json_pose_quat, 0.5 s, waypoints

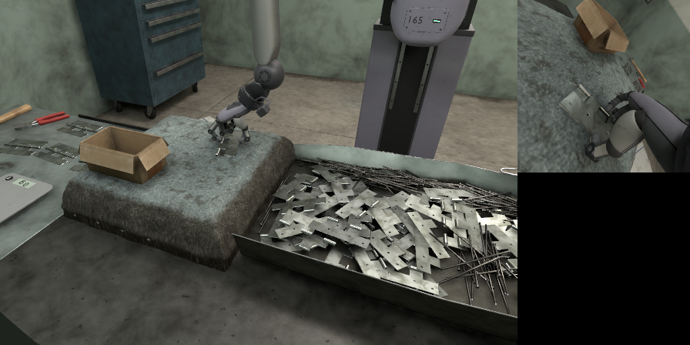R 371 -391 101, 0 0 -100, 25 -97 0, 27, tips 13 12 92, 14 66 92, 5 38 53, -8 35 47. Camera 1054 -22 518, -77 -33 -55, -39 92 0
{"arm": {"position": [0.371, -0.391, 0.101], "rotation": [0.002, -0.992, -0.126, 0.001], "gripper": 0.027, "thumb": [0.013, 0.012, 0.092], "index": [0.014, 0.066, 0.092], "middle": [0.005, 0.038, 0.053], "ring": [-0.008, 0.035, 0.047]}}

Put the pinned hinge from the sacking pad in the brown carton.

{"arm": {"position": [0.398, -0.413, 0.149], "rotation": [-0.012, -0.976, -0.217, -0.008], "gripper": 0.012, "thumb": [0.014, 0.030, 0.086], "index": [0.016, 0.048, 0.086]}}
